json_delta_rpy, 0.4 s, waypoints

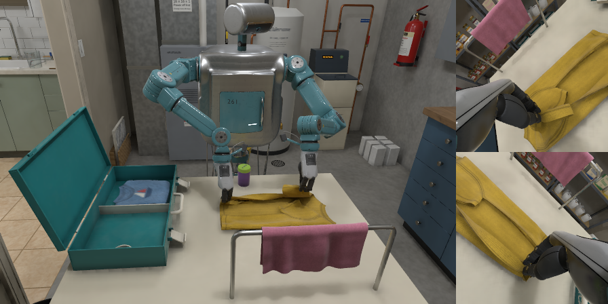R 520 -96 841, -24 0 -97, 97 0 -24, 0, tips 14 39 125, 22 50 126, 4 50 125. L 538 174 886, -23 0 -97, -97 0 23, 0, tips 14 -39 125, 21 -51 126, 6 -50 125. Base. Camera 1424 -170 1477, -89 8 -45, 8 100 1

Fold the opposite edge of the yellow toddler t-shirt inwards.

{"right": {"position": {"x": 8.7, "y": -0.1, "z": -5.0}, "rotation": {"roll": 0.1, "pitch": 2.7, "yaw": 0.0}, "thumb": {"thumb_x": 4.7, "thumb_y": 35.9, "thumb_z": -18.4}, "index": {"index_x": -3.7, "index_y": -21.9, "index_z": -11.0}, "middle": {"middle_x": 0.6, "middle_y": -10.4, "middle_z": -6.2}}, "left": {"position": {"x": 26.7, "y": 0.7, "z": -15.5}, "rotation": {"roll": -0.1, "pitch": 2.9, "yaw": 0.0}, "grip": 0.01, "thumb": {"thumb_x": 5.2, "thumb_y": -33.9, "thumb_z": -16.8}, "index": {"index_x": -2.6, "index_y": 23.9, "index_z": -12.0}, "middle": {"middle_x": -0.5, "middle_y": 10.2, "middle_z": -5.3}}, "base": {"forward": 0.1, "left": 0.0, "turn_left": 0.0}}
